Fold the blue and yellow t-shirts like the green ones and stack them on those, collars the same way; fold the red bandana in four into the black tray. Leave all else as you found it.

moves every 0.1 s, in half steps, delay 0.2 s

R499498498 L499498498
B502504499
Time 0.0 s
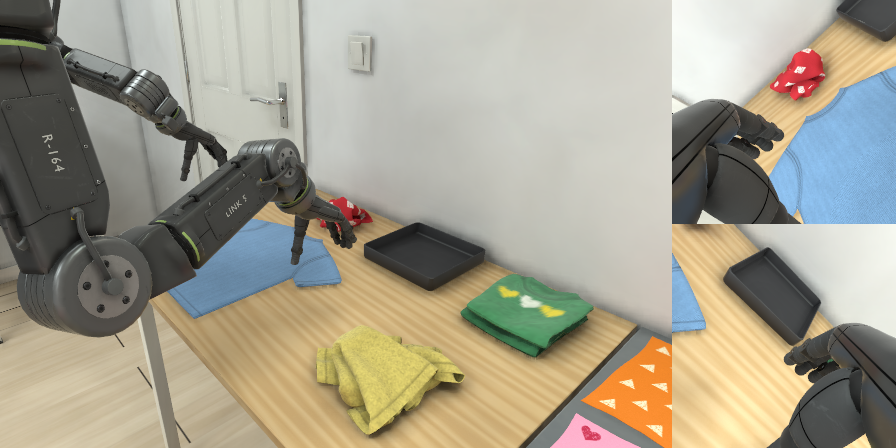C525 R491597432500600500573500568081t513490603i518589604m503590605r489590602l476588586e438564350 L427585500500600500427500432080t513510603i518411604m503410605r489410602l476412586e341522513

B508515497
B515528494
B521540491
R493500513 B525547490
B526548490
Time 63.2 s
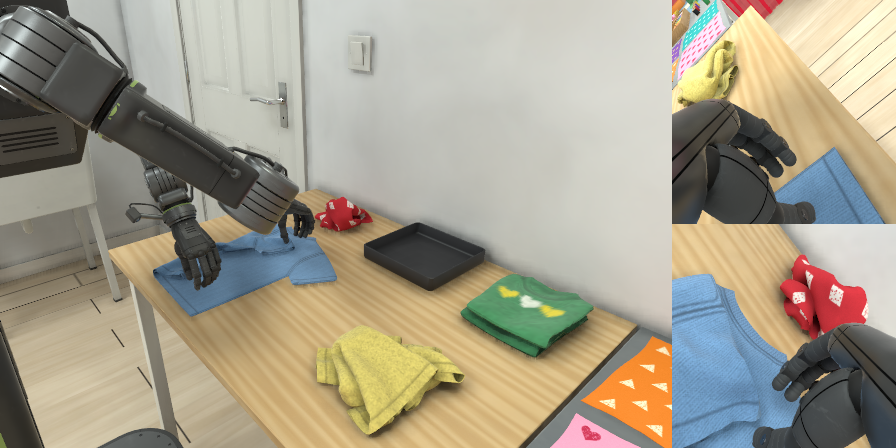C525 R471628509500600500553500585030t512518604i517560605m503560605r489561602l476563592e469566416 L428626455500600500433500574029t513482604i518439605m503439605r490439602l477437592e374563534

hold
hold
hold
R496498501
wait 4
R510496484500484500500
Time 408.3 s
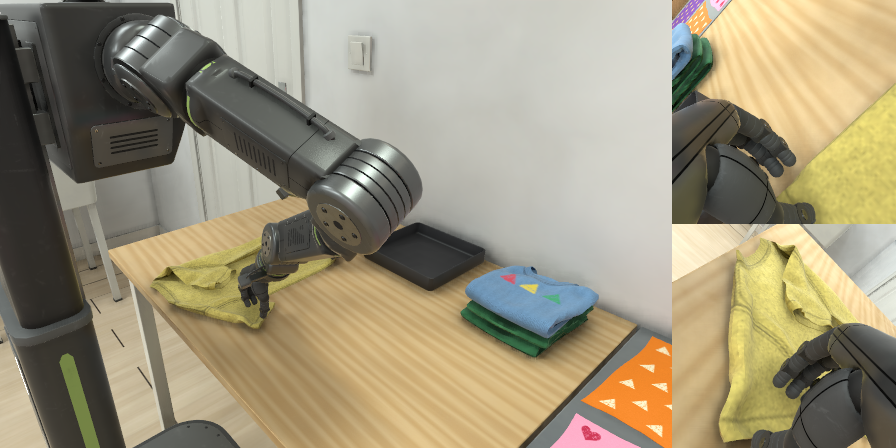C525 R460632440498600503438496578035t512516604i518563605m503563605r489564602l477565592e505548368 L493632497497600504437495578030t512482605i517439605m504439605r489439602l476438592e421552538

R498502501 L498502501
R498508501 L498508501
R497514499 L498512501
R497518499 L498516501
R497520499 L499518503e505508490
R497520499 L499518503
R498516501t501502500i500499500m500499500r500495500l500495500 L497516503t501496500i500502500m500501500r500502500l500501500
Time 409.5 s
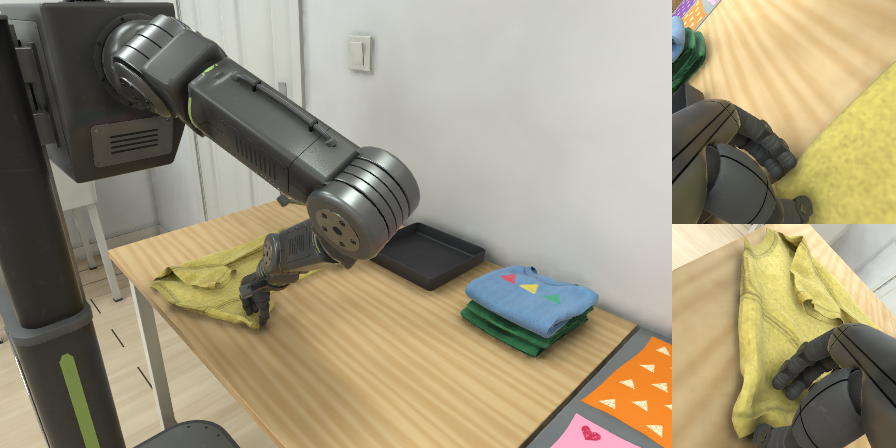C525 R460637441498600503438496578027t513521604i518560605m503561605r489559602l477561592e505551370 L493637497497600504437495578023t513477604i517442605m504441605r489443602l476442592e421555536

R493500504m500494499l500497500 L495500504i500509498m500505499r500502500l500502500
R493500504t501512496i500492498m500495499r500496500l500496500 L495498504t501490497i500506499m500505500r500503500l500503500
R493500504i500494499m500495500r500496500l500496500 L495498504m500503500
R493500504r500496500l500496500 L493498504t500493498i499507498m500504499r500504500l500503500
R495500504t501507497i500493498m500496499r500497500l500496500 Lt501492497i499508498m500504499r500504500l500503500
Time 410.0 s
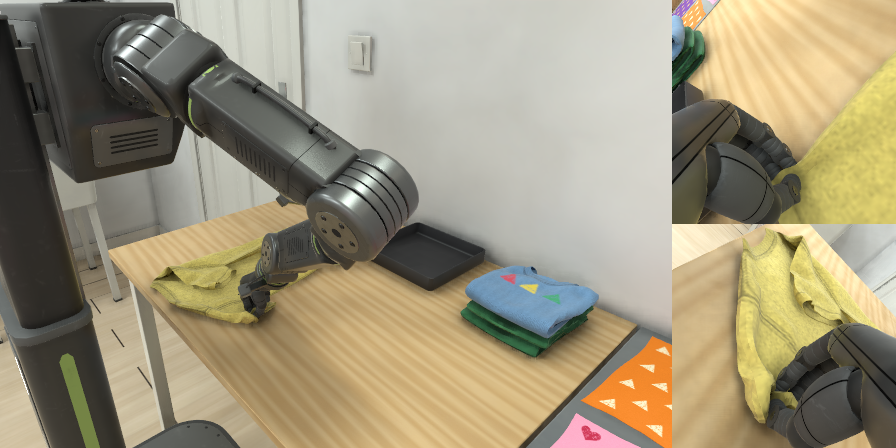C525 R460637441498600503438496578002t514538600i517551603m503554603r489555602l477556592e505551370 L493637498497600504437495578001t514462599i518450603m504447604r489447602l477445592e421555537

R495500504t501508497i500493498m500496499r500497500 L493500504l500503500
R495500504t501509497i500492498l500498500 Li500509497
R493500504r500498500l500498500 L494500506t501491496i500510497m500503499r500502500l500502500
R494500506t501510496i500491498m500497500r500498500 Ll500502500
Rr500498500l500498500 L493500504t501490496
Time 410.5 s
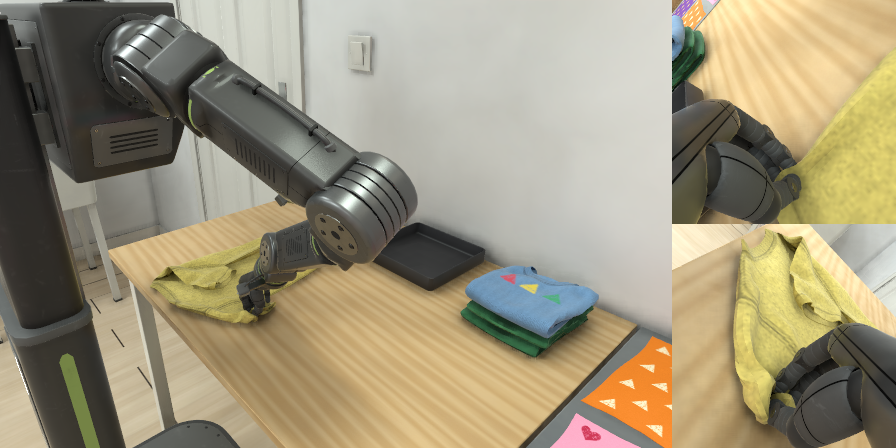C525 R459637442498600503438496578000t514538601i517550604m503550603r489549602l477551592e505552370 L492637499497600504437495578000t514461600i517450604m503450603r489452602l477450592e420555538

R495500506t501511495i499490497m501497499r500498500l500498500 L495500504m500503500r500501500
R495502504t501512495m501496499r500498500l500498500 L495500504i500510497r500501500l500501500
R495502504r500498500 L495500504t501489495i500511496m500503499l500501500
Ri500490496l500499500 Lm500504499r500502500l500502500
Rt501513494l500499500 Li499512496
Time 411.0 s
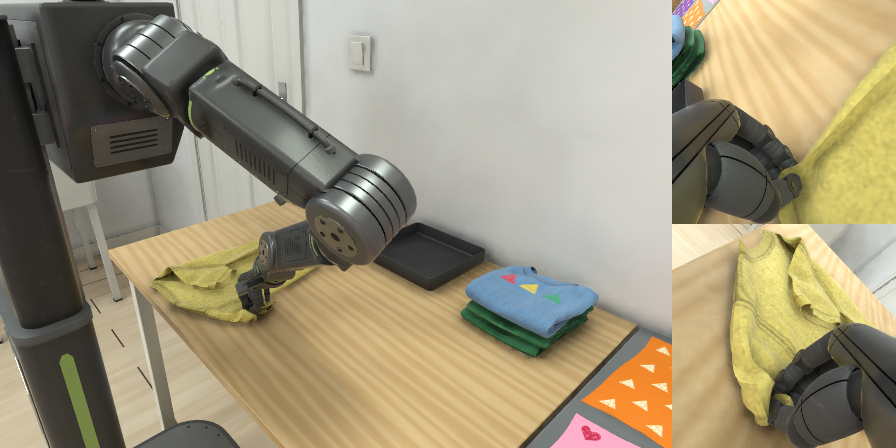C525 R458637443498600503438496578000t514537601i517549605m504548603r489547602l476548592e505553371 L491637500497600504437495578000t514461601i518450605m503452604r489453602l477452592e419555538

Ri500489496r500499500
Lt501488495
Ll500501500
Li499512496m501503499r500501500
Lt501487494
Rm500496499 Ll500501500
R494494502497500499500 L496496501497500499500i499513495m500504498r500501500
R492480507494500495500 L496492501497500497500
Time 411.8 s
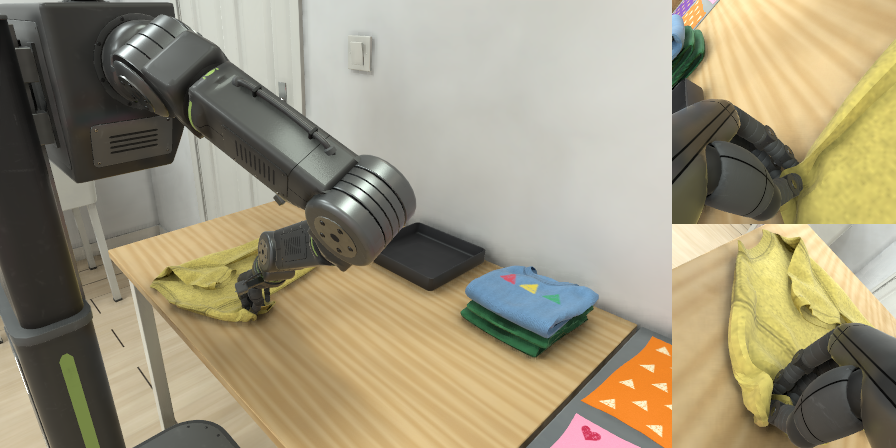C525 R458637443498600503438496578000t514537601i518549605m504547604r489545602l476547592e505553371 L491637500497600504437495578000t515461602i518450605m504453604r489456602l477454592e419555538

R486464510492500494500l500499500 L495486504494500494500
R484452515491500492500r500499500 L494482506491500492500
R479444519488500489500 L492480507488498489500
R474438525488502487500 L490480507486498488500
R468434531485502484500e510526545 L488480510485498484500
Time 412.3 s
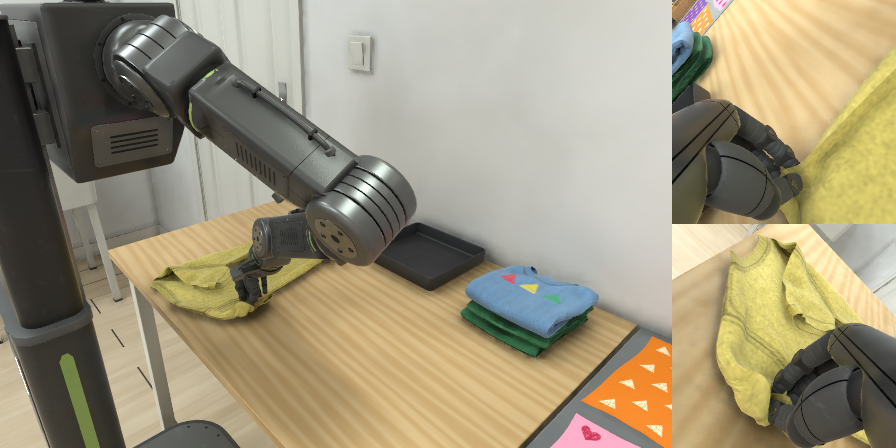C525 R457632445501600499438501578000t514538602i518549605m504547604r489544602l476546592e505553371 L491635501500600501437499578000t515460602i519450605m503454604r489457602l477455592e417555540

R463434537482504483500t501514494 L486482510482496483500
R457438543482502483500i499489496 L485484513480496483500
R453446546482502483500 L485486513480496483500
R450456549485500484500i499488496m500496498l501499500e494556621 L485488513478498482500
R447466552485500484500e494550636 L485492513477498480500
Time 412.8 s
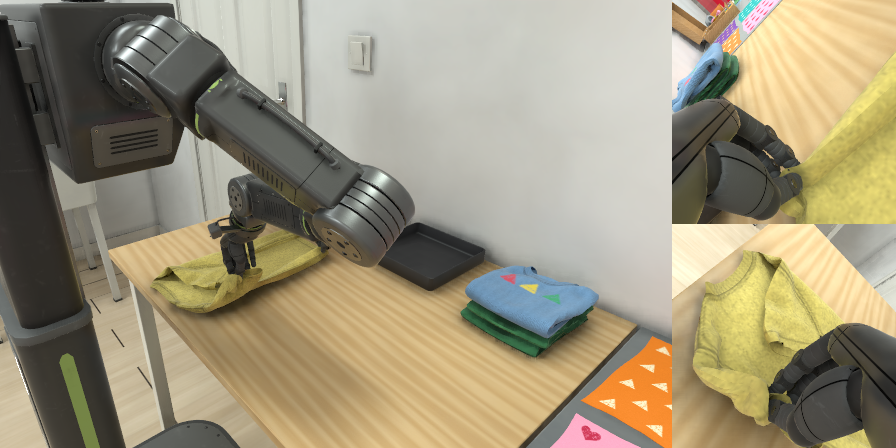C525 R451621450509599489440514578000t514538602i518550605m504547604r489544602l476546592e506559380 L489632502509599491436513576000t515460602i519450605m503454604r489457602l477455592e409558543

R445478553485500484500e491538647 L484496515480496481500
R445488553485500486500i499488495m500495498r500499500e492520655 L484498515482496483500
R447498552488500487500t501515493e493496659 L486500515483496486500
R448508549488500489500e492480657 L485502513485496486500
R452516546490500488500e486474643 L485504513486498488500
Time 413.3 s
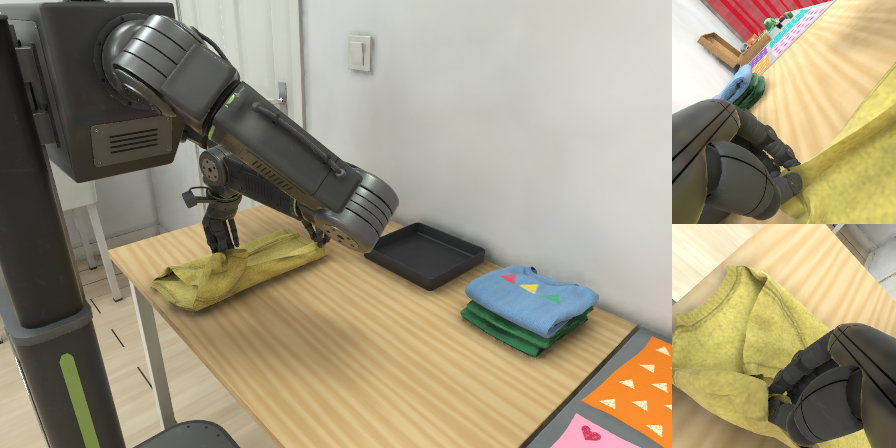C525 R441614461520595477442530576000t514538602i518549605m504547604r489543602l477545592e505568406 L487630504522595476437532571000t515460601i519450606m503454604r489457602l477455592e399565543

R455524543491500492500e477476622 L487504512491498490500
R457530538494500494500e473480601 L486504510494500494500
R461536535494500495500e472482586 L488506508494500495500
R466538532e471482574 L490506507
R469540528e472488559 L492506507497500497500
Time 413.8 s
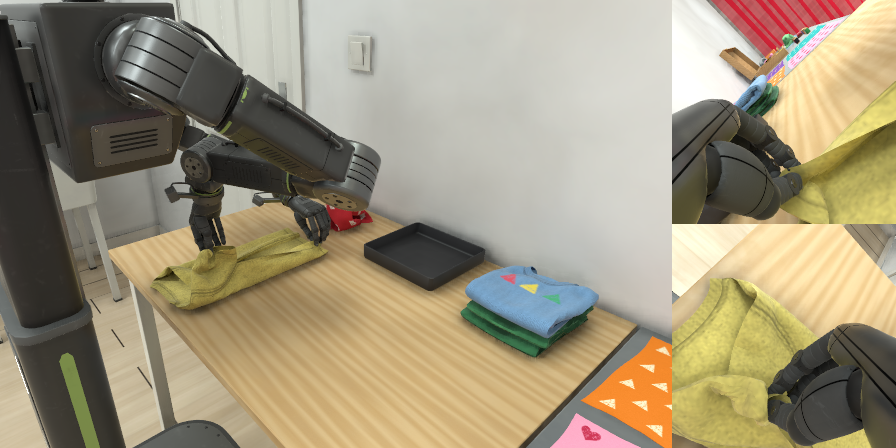C525 R432619470526592471445539574000t514538602i518549605m503547604r489543602l477545592e502565433 L485631507528591469439542567000t515460601i519450606m503454604r489457602l477455592e393570541

R474540525 L494506506
R475542522500500500500 L495506504
R482534516 L494506502
R488522508
hold
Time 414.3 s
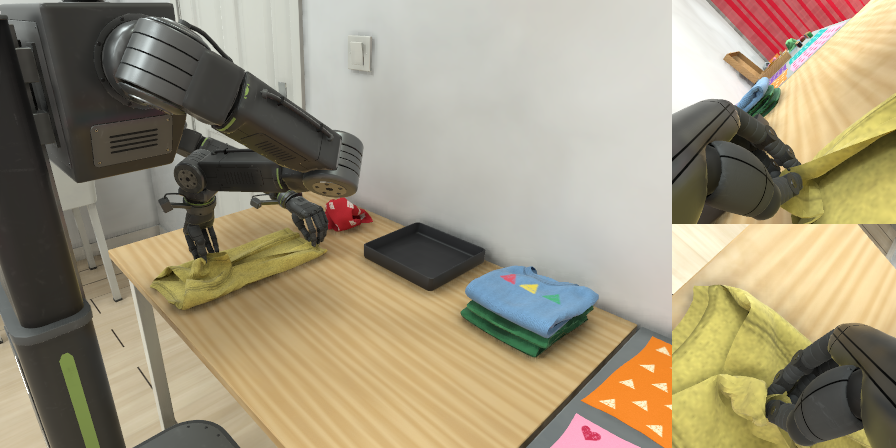C525 R427627476527591470445541573000t514538602i518549605m503547604r489543602l477545592e497564444 L484632508530590468440544567000t515460601i519450606m503454604r489457602l477455592e392572540

hold
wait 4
R501500496 L501498497
hold
hold
hold
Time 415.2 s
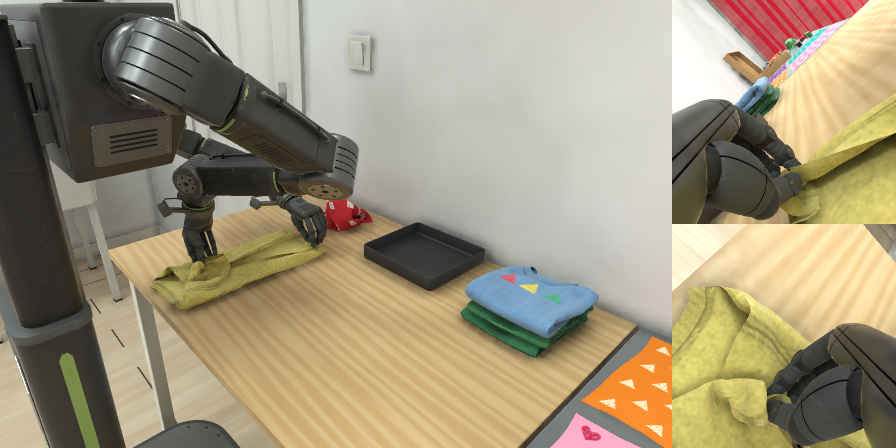C525 R426629477527591470445540573000t514538602i518549605m503547604r489543602l477545592e495565445 L483633509530590468440544567000t515460601i519450606m503454604r489457602l477455592e392572540

hold
L496498501
R498500501 L492498507
L486498510
R496498501 L486498510501500502500
R497498499505500503500t500510496i499490497m500497499r500501500l499501500 L490496507506500505500t500493497i498511497m500502500r500499500l500499500
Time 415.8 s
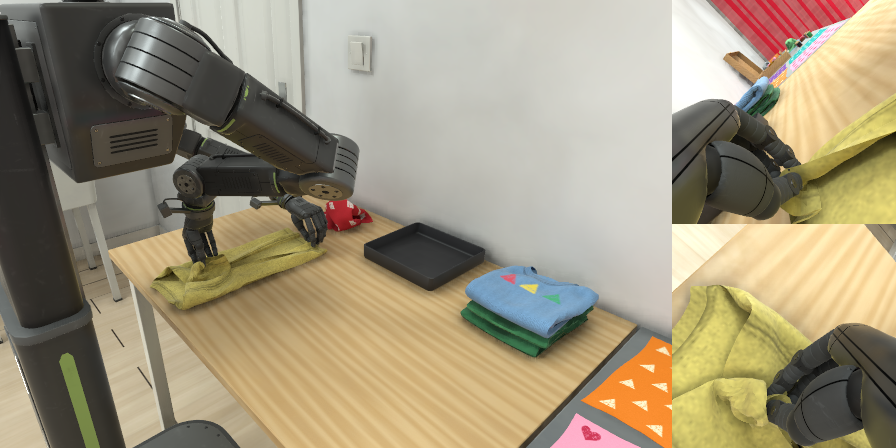C525 R426629477527591470445540573000t514538602i518549605m503547604r489543602l477545592e495565445 L483633509530590468440544567000t515460601i519450606m503454604r489457602l477455592e391572540

R499498498509500508500t499499500i499497499m500502500r500506500l499505500 L496496501509500510500t499504501i499504499m500497501r500495500l500495500
R501498496512500511500t499491502i499502500m500504501r500507500l500506500 L499496498514500512500t498511503i499500500m500495502r500493500l500493500
R501498496512500511500t499490502r500507500l500506500 L501496497517500516500t498511503m500495501
R501498496512500511500t499487502i500506500m500507501r500507500l500507500 L501496497517500516500t498515502i500495499m500493500r500492500l500493500e524462524
R501498496514500512500t499494501i500503500m500503500r500504500l500504500 L501496497517500516500t500505501i500498500m500498500r500497500l500497500
